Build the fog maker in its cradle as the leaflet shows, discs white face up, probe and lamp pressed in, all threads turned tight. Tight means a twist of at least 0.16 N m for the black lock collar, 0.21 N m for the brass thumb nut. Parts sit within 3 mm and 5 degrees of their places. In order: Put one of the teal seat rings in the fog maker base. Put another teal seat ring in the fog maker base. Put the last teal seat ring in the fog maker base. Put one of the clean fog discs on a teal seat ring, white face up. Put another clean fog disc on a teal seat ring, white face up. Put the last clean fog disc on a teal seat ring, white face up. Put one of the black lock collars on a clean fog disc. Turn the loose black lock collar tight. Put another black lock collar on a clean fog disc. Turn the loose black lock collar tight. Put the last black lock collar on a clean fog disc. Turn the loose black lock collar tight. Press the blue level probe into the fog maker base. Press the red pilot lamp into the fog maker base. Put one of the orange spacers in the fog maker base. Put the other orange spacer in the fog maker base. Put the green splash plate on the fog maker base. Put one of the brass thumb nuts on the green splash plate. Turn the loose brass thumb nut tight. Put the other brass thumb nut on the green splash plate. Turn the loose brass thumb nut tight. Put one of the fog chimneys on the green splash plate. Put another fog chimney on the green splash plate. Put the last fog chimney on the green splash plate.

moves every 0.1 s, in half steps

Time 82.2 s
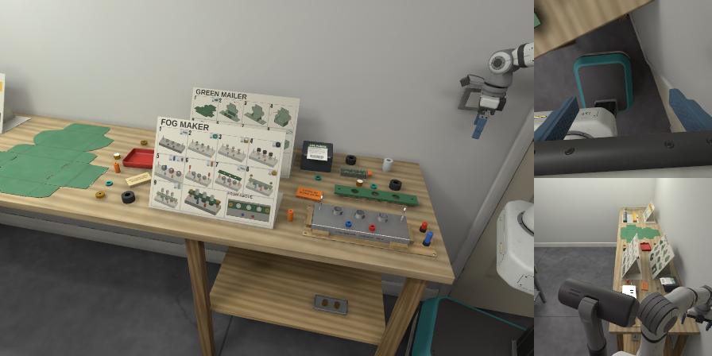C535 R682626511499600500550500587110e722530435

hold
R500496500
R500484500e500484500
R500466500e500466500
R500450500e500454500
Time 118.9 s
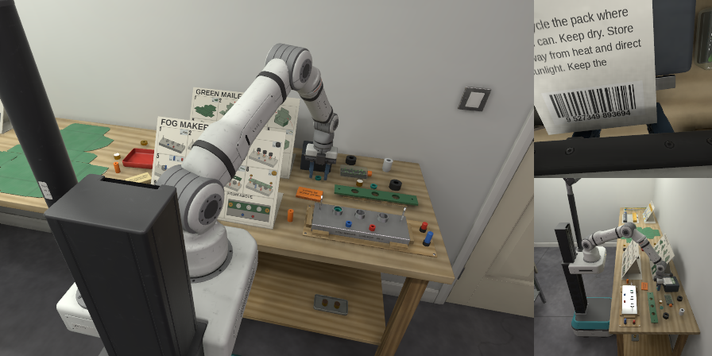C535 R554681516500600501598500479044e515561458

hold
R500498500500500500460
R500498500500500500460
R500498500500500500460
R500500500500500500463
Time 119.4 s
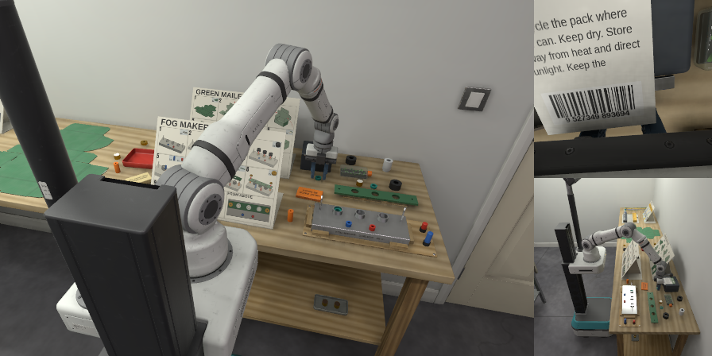C535 R554681516500600501598500479028e515561458

hold
hold
R499492498
R501480496
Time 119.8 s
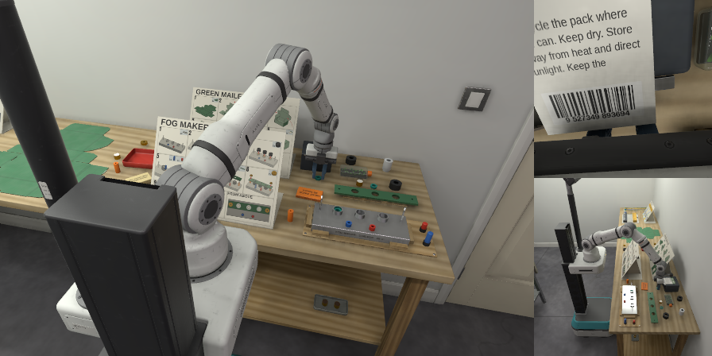C535 R554681516500600501598500479022e515560458

R508468477
R519462449
R529464419
R536468400
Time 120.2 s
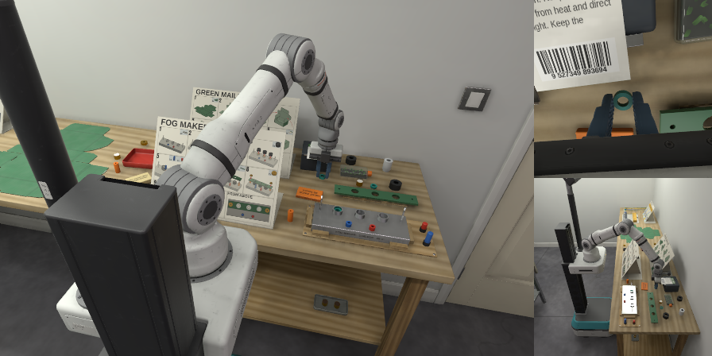C535 R557674508500600501598500479022e516553452

R539472391
R541474390
R544476392
R544480392
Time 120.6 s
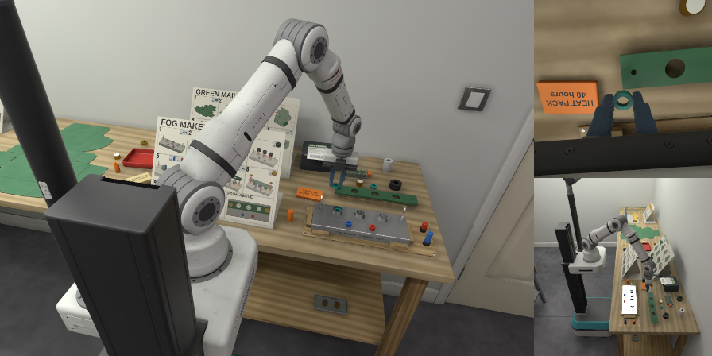C535 R565669486500600501598500479022e520543440

R544482392
R543482390
R541484397
R536488408
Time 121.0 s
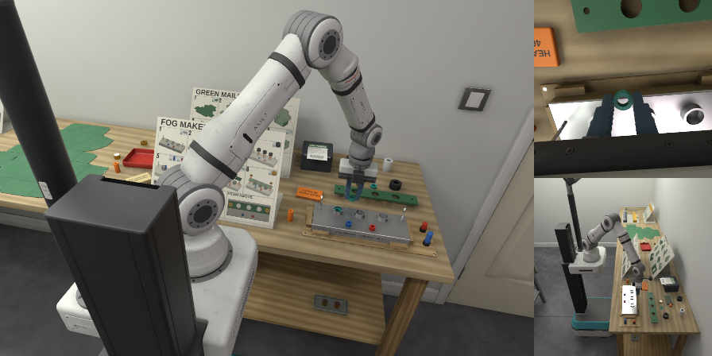C535 R574666464500600501598500479022e524537427

R528498430
R516508456
R508510479
hold
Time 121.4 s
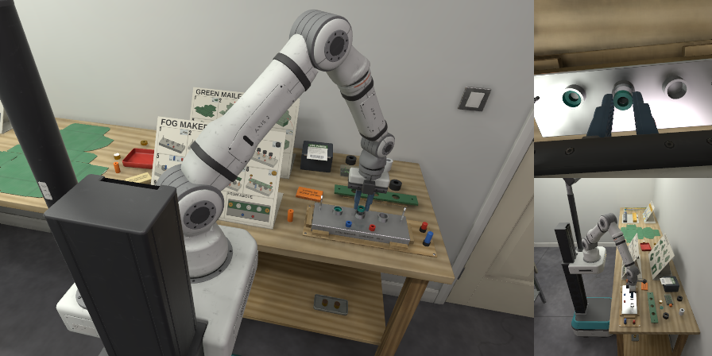C535 R578666454500600501598500479022e527537422

R500502500
hold
R500500500
R500500500
R500506500
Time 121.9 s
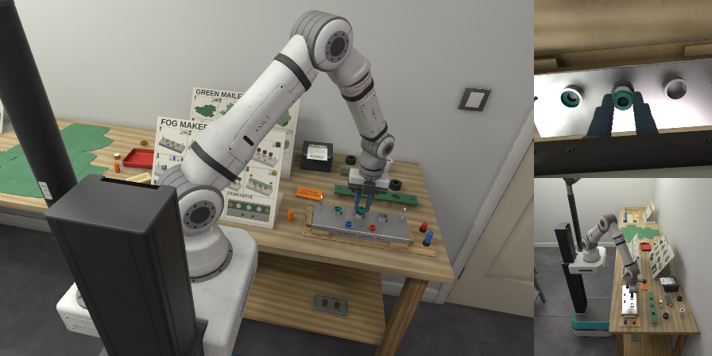C535 R578667454501600501598500479022e527537422

R501514502
R501516502
R501514502
hold
